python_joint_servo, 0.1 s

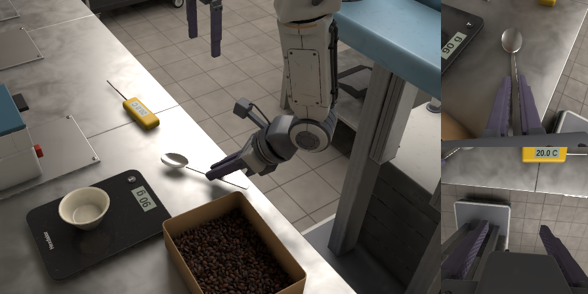R joints 23 17 140 0 23 -23, 532 -293 1082, 0 0 -100, 0 -100 0, 80. L joints -27 64 127 154 54 -6, 630 -95 925, 38 -60 -71, -85 -53 0, 11. Torso joints 876. Camera 960 450 1558, -40 -63 -67, -85 53 0
right.servo_j([0.405, 0.296, 2.452, 0.000, 0.394, -0.405])
right.gripper.move(0.080)
left.servo_j([-0.480, 1.110, 2.215, 2.688, 0.945, -0.113])
left.gripper.move(0.011)
torso.move(0.876)

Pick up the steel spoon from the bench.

right.servo_j([0.405, 0.296, 2.452, 0.000, 0.393, -0.405])
left.servo_j([-0.456, 0.949, 2.288, 2.636, 0.826, -0.063])
left.gripper.move(0.000)
